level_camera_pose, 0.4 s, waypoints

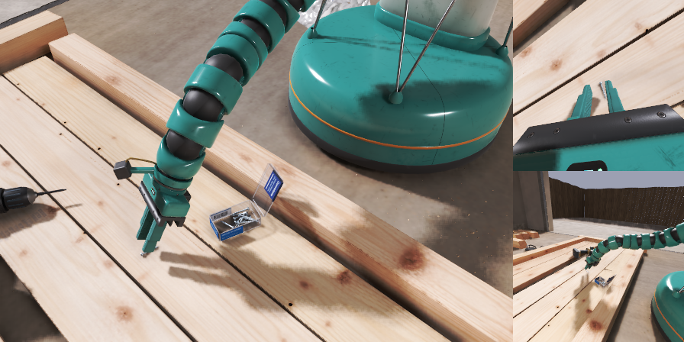R -208 671 504, -41 85 -32, -49 9 87, 25. Camera 749, 0 70 71, 100 1 0
R448668376459585468451509587025

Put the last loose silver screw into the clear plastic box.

R447671376457585470443500582025
